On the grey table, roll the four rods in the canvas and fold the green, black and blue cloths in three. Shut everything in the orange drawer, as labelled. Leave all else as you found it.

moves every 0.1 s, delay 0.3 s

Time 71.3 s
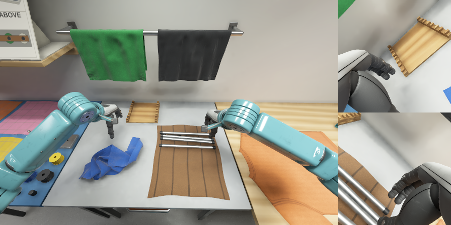C545 R542608332500600499501501600031t515524624i521570625m504570626e605578272 L444608340500600500500500400094t515508624i521399625m504398625e396586265 E500545

R501501507t501511497i499491498m500494498 L515501505t500487500i500511500m500512500
R502501506t500500501i500499500m500498499 L515500504t500487500i500511500m500512500
R502502506t500502500i500499500m500498500 L515500504t500489500i500512500m500512500
R501502506t501511496i500493498m500495499 L515500504t500491500i500512500m500512500
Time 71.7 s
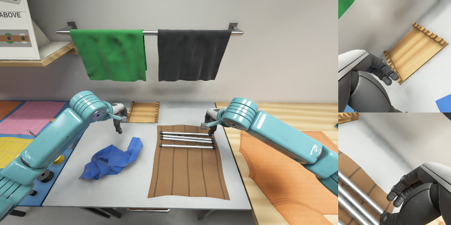C545 R543609335500600499501501600019t515530624i521564625m504564626e604578273 L450608341500600500500500400062t515492624i521415626m504414625e401587269 E500545

R501502506t500502499i500499500m500500501 L514501505t500491500i500513500m500512500
R501501506t499495501i500502501 L515501505t500491500i500506500m500510500
R501501506t499491503 L515500504t500492500i500506500m500505500
R501501506501500500500 L515500504t500496500m500503500
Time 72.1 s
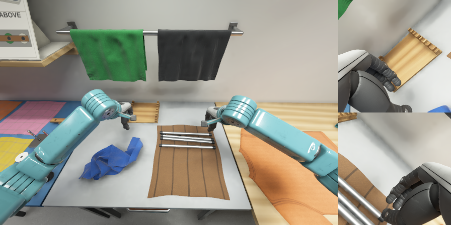C545 R543610337499600499501501600004t516539622i521558624m504559624e604578273 L457608343500600500500500400034t515478625i521430626m504429625e406588272 E500545

R501502506 L515500504t500498499i500503499
R502502506 L515501504500501500500t501489496i500508497m500505498
R502501507 L515501504t500499500i500499500m500501500
R501501507 L514500504i500498501
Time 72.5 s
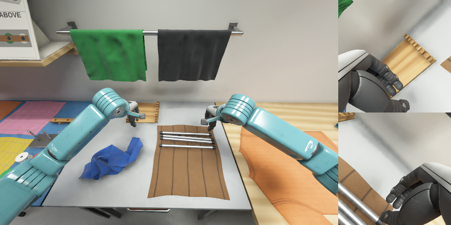C545 R544610340500600500501500600015t515532624i521562625m504562625e603578274 L463609345500600500500500400018t515470625i521437626m504437625e411588275 E500545

R501502506 L515500504
R501502506 L515501504
R502502506 L515502504
R501503506 L515503504
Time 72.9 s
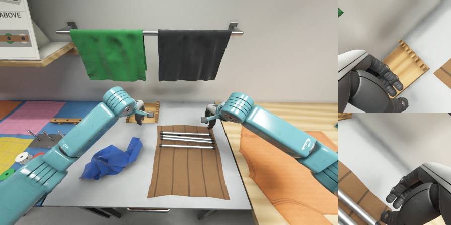C545 R545611343500600500501500600016t515531624i521562625m504562625e602578275 L470609347500600500499500400015t515468624i521438625m504438625e417588278 E500545

R501504506 L516505504
R501506506 L517507504
R501507505 L517508505
R501508505 L517509504
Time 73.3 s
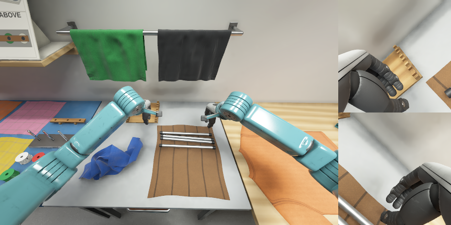C545 R545612346500600500501500600016t515531624i521562625m504562625e602578275 L476610348500600500499500400016t515469624i521438626m504438625e422588280 E500545

R501508506 L517510504
R501508506 L517511504
R501508505 L517510504
R501508505 L518510504e512498503
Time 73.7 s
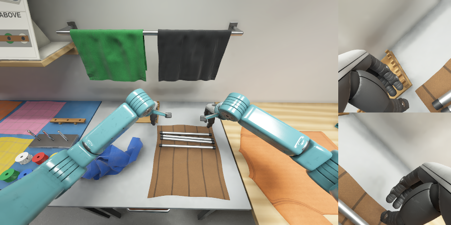C545 R546615348499600500501500600016t515531624i521562625m504562625e601578276 L484614350500600500499500400016t515469624i521438626m504438625e429588282 E500545

R501508505 L517510504
R501507505 L516510503
R501505503 L510506502
hold
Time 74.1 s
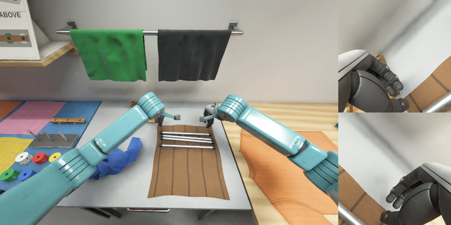C545 R546619350500600500501500600016t515531624i521562625m504562625e599579276 L491618352500600500499500400016t515469624i521438626m504438625e435588283 E500545

hold
hold
R500504500500500499500 L500505500
R500509500 L500510500
R500511500 L500512500
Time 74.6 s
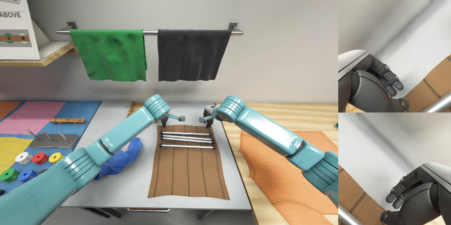C545 R546620351500600500501500600016t515531624i521562625m504562625e599580276 L495620353500600500499500400016t515469624i521438626m504438625e438588283 E500545

R500511500t500498500i500503500m500502500 L501511500t500503500i500497500m500497500
R500508499t500492500i500508500m500508500 L501508499t500508500i500492500m500492500
R500504498 L500504498m500492500
R500502497 L499501497
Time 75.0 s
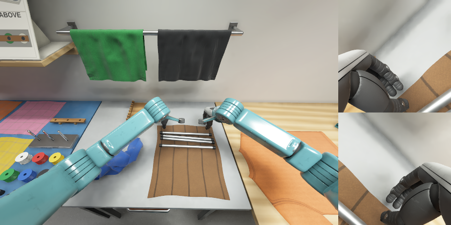C545 R546623351500600500501500600016t515531624i521562625m504562625e598581275 L495624353500600500499500400016t515469624i521438626m504438625e438589282 E500545

R500501497i500502500 L500501497
R500500497 L500501497
R500500497 L500500496
R500500497 L500500496
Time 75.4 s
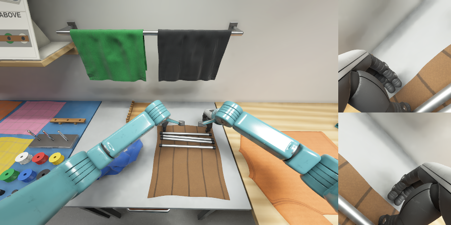C545 R546626351500600500501500600030t515524624i521569625m504570625e598582274 L495626352500600500499500400031t515476624i521430626m504430625e438590281 E500545

R500500497 L500500497
hold
hold
hold
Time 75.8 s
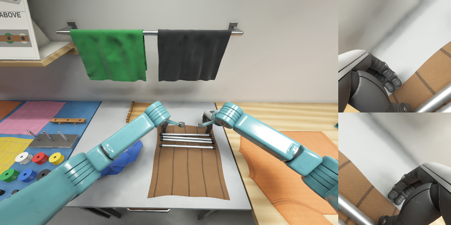C545 R546626349500600500501500600031t515524624i521570625m504570626e599582274 L495626351500600500499500400032t515476624i521430626m504430625e438591281 E500545

R500501500 L500501500
R500502500 L500502499
R500503500 L500503499
R500502500 L500503500
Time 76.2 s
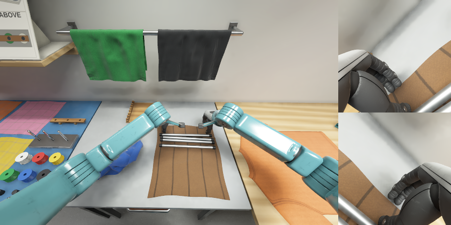C545 R546626349500600500501500600031t515524624i521570625m504570626e599582273 L495626350500600500499500400032t515476624i521430626m504430625e438591281 E500545

R500502500 L500503501
R500503500 L500503500
R500503500 L500503500
R500503500 L500504500
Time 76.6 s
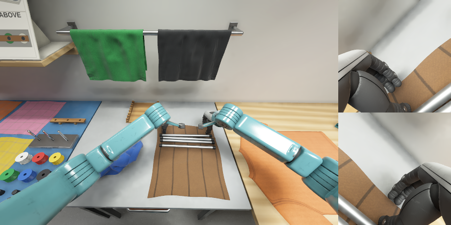C545 R546627349500600500501500600031t515524624i521570625m504570626e599582273 L495627350500600500499500400032t515476624i521430626m504430625e438591280 E500545

R500504500500500500500 Li500499500
L500503500
hold
Lt500501500
Rm500501500
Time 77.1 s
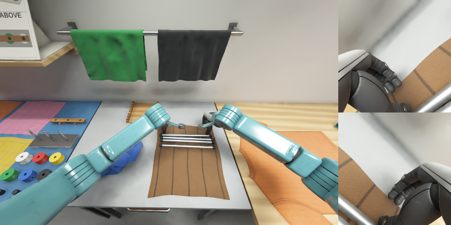C545 R546627349500600500501500600032t515523624i521570625m504570625e599583273 L495627351500600500499500400031t515476624i521430625m504430625e438591280 E500545

Rt501500500 Li500498500
hold
Rt501505500i500497500m500499500 Lt500496500i500502500m500501500
Rt502517496i500489498m500495499 Lt501483496i500511498m500505499
Rt503529490i499482494m500491497 Lt503470490i499519495m500510497
R501503500t503529489i499482494m500490497 Lt503470488i499520493m500511496
Rt502518493m500492498 Lt502481492m500509497
Rt501505499i500495499m500496500 L500501499t498520507i501489504m500494504
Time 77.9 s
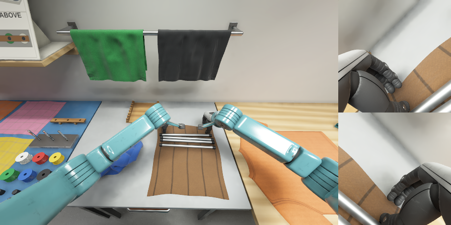C545 R546628349500600500501500600018t516532623i521563624m504567624e599583273 L495628350500600500499500400018t515468623i521436624m504433624e438591280 E500545

R500500500t501502500i500495499 L500500500t499520507i501487504m500492504
Rt501504500i500493499m500498501 Li501486504
Rt501506498i500492498m500497500 Li501489503m500495502
Rt501507498i500492498 Lt500503501i501492502
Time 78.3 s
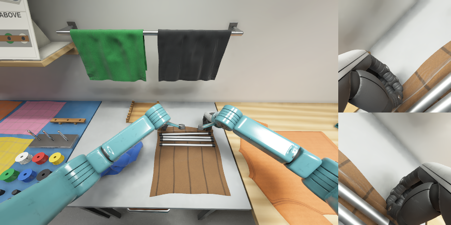C545 R546628349500600500501500600000t516547618i521556622m504558622e599583273 L495628350500600500499500400004t515459621i521442623m504439623e438591280 E500545

Rt501509497i499491497m500497500
Rt501505499i499493498m500499501
Rt500501500i499496499m500500501 Li501496501
Rt501504499i500493498m500499500 Lt500496500i500503500m500504500
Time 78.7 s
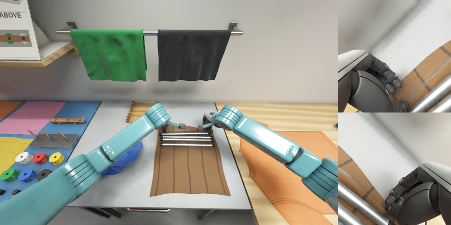C545 R546628349500600500501500600000t516547619i521555623m504555622e599583273 L495627350500600500499500400024t515472624i521432626m504433626e438591280 E500545

Rt502516493i499486494m500495498 Lt500494500i500507500m500506500
R500503500t504524486i499480490m500492496 Li500508499
R500504500t504524486i499480490 Lt500495500i500508499m500506499
Rt505523487i499479490m501493497 Lt500496500i500507500m500506500
